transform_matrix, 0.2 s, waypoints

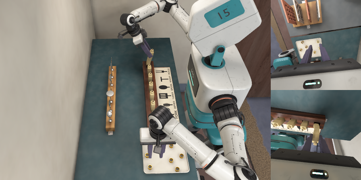R 317 -308 156, -48 0 -88, -1 -100 0, 29. L 341 340 179, 0 0 -100, 100 0 0, 32. Base. Camera 438 804 1106, -2 -66 -75, -100 3 0
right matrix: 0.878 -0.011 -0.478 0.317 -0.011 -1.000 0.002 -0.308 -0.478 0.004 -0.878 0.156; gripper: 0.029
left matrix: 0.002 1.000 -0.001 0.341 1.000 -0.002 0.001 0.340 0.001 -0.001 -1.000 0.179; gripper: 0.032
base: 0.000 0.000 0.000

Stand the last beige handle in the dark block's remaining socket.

right matrix: 0.875 -0.001 -0.484 0.318 -0.003 -1.000 -0.002 -0.308 -0.484 0.003 -0.875 0.152; gripper: 0.019
